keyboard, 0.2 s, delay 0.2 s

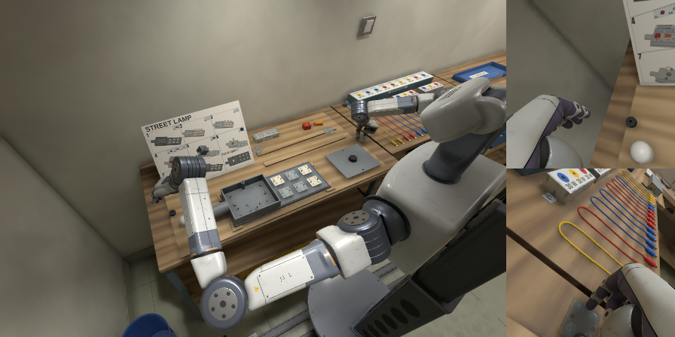R 539 836 1017, 0 100 1, 89 0 46, 18, tips 15 24 124, 15 69 125, 6 44 68, -10 41 61, -21 40 55. L -276 653 490, 0 100 0, 94 0 -35, 96, tips 15 12 123, 21 -106 124, 4 -106 125, -13 -107 122, -28 -104 102. Base. Camera 854, -3 72 69, 100 4 0

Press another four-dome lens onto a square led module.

R> a28 r19 s29 q7 x15 thumb 0 2 -1 index 0 -2 0 middle 0 1 -1 ring 0 1 -1 little 0 1 -1
